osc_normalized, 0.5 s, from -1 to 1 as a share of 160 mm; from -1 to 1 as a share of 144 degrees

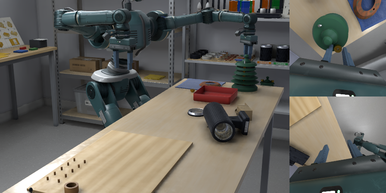R 443 -408 989, 0 0 -100, -99 -17 0, 61. L 521 460 933, 0 -2 -100, -88 47 -1, 30. Base. Camera 1692 -1503 1311, -69 67 -27, 70 71 -1

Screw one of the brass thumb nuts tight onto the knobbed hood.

[0.000, 0.000, 0.000, 0.000, 0.000, 0.000, -0.10, 0.001, 0.001, -0.008, -0.002, 0.004, 0.447, 0.45, 0.000, 0.000, 0.000]
